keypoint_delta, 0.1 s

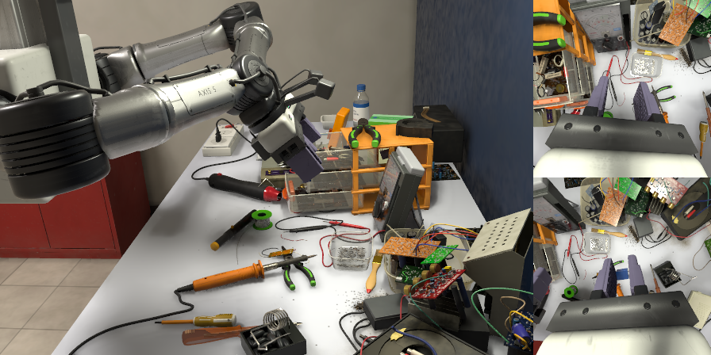R 48 309 767, 57 82 0, -1 0 -100, 21. L 60 333 949, 63 77 0, -25 21 -94, 42. Base. Camera 1322, -3 39 92, 100 7 0

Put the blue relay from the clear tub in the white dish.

R473492454505497498507496508 L502517448503498511497502493 B500500500
